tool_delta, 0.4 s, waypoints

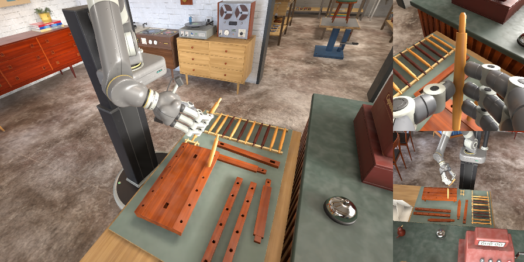R 1 415 564, 82 55 15, 19 -1 -98, 9, tips 0 -17 175, 30 16 178, 0 16 177, -30 15 177. Base. Camera 1500, -3 64 77, 100 5 0

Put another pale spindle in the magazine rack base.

R436586517474538517491t500524488i500485494m500486494r500486495 B500500500
